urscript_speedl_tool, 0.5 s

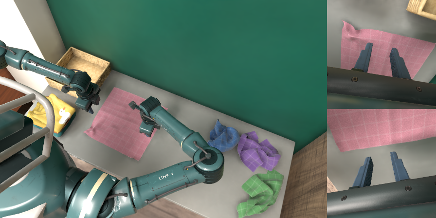R -6 1033 466, 1 100 3, 37 -3 93, 35. L -258 1031 570, 3 100 5, 38 -6 92, 35. Base. Camera 1911, 4 88 48, 100 -5 0

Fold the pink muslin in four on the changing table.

speedl(in_tool([-0.003, 0.176, 0.036, 0.04, -0.02, 0.00]), a=5) # right
rq_move(173) # right
speedl(in_tool([-0.008, 0.173, 0.038, 0.08, 0.00, 0.00]), a=5) # left
rq_move(173) # left
set_base([0.000, 0.000, 0.000])
